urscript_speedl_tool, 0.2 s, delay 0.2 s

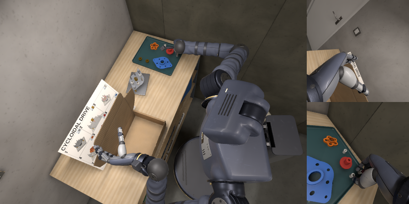R 32 1144 858, 0 100 5, 0 -5 100, 10, tips 16 29 124, 15 65 126, 7 44 74, -10 40 66, -21 39 60. L -254 749 180, -51 5 86, 82 -27 51, 96, tips 15 12 123, 21 -106 124, 4 -106 125, -13 -107 122, -28 -104 102. Base. Camera 1198, -10 91 40, 99 11 0

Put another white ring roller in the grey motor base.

speedl(in_tool([-0.007, -0.002, 0.087, 0.00, -0.01, 0.04]), a=5) # right
rq_move(227) # right
set_thumb([0.000, 0.000, 0.000]) # right
set_index([0.000, 0.000, 0.000]) # right
set_middle([0.000, 0.000, 0.000]) # right
set_ring([0.000, 0.000, 0.000]) # right
set_little([0.000, 0.000, 0.000]) # right
speedl(in_tool([0.000, 0.000, 0.000, 0.00, 0.00, 0.00]), a=5) # left
rq_move(0) # left
set_thumb([0.000, 0.000, 0.000]) # left
set_index([0.000, 0.000, 0.000]) # left
set_middle([0.000, 0.000, 0.000]) # left
set_ring([0.000, 0.000, 0.000]) # left
set_little([0.000, 0.000, 0.000]) # left
set_base([0.000, 0.000, 0.00])
